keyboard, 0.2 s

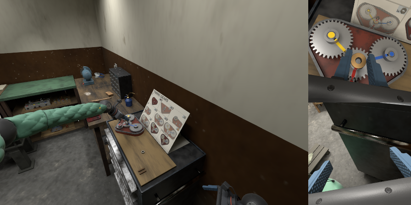R 231 721 348, -72 57 40, 45 -4 89, 110. L -211 628 871, 54 74 40, 59 0 -80, 29. Base. Camera 730, 0 49 87, 100 0 0

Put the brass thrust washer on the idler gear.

L> f3 s1 x28
